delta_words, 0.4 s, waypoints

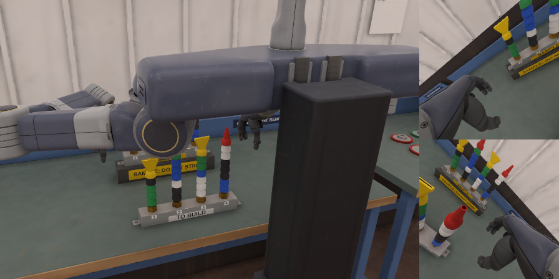R 141 485 1111, 4 100 7, -44 -4 90, 61, tips 15 9 124, 23 85 126, 6 85 125, -10 41 65, -22 40 58. L -327 505 1038, 0 100 0, 48 0 -88, 60, tips 15 -9 124, 24 -85 126, 6 -85 126, -10 -41 65, -21 -39 59. Base. Camera 1555, 1 40 92, 100 -2 0

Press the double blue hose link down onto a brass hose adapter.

R right 48 down 79 away 30 tipnear 3 cw 6 tipleft 2 open 1t500500500i500499499m500500500r500499501l500499501 L left 1 open 1t500500500i500500500m500500500r500500500l500500500 B500500500
